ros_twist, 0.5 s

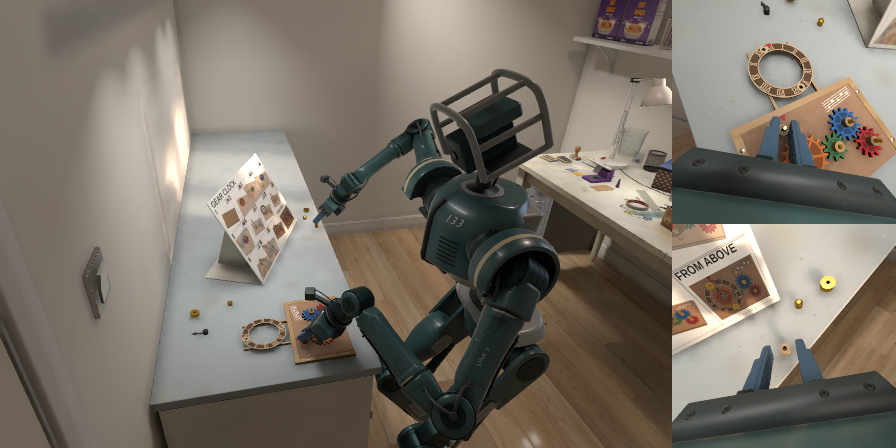R 331 -555 40, 47 -36 -80, -61 -79 0, 32. L 476 42 36, 53 -40 -75, -61 -80 0, 14. Base. Camera 595 893 836, -19 -85 -49, -98 21 2

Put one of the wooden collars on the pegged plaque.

right_twist: {linear: {x: 0.015, y: -0.010, z: -0.028}, angular: {x: 0.00, y: 0.00, z: 0.00}}
right_gripper: {position: 0.032}
left_twist: {linear: {x: 0.000, y: 0.000, z: 0.000}, angular: {x: 0.00, y: 0.00, z: 0.00}}
left_gripper: {position: 0.000}
cmd_vel: {linear: {x: 0.000, y: 0.000}, angular: {z: 0.000}}
